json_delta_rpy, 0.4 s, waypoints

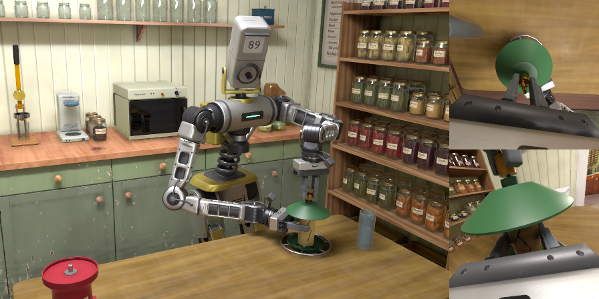R 471 -72 80, 94 34 2, 34 -94 0, 53. L 465 -74 189, 0 0 -100, -41 -91 0, 22. Base. Camera 1348 -1230 717, -73 64 -26, 66 75 2

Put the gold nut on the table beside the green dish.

{"right": {"position": {"x": -1.9, "y": 0.1, "z": -12.0}, "rotation": {"roll": -0.5, "pitch": 1.2, "yaw": 0.2}, "grip": 0.41}, "left": {"position": {"x": 1.1, "y": -0.3, "z": 4.5}, "rotation": {"roll": -0.1, "pitch": 0.0, "yaw": 33.0}, "grip": 0.13}, "base": {"forward": 0.1, "left": 0.0, "turn_left": 0.0}}
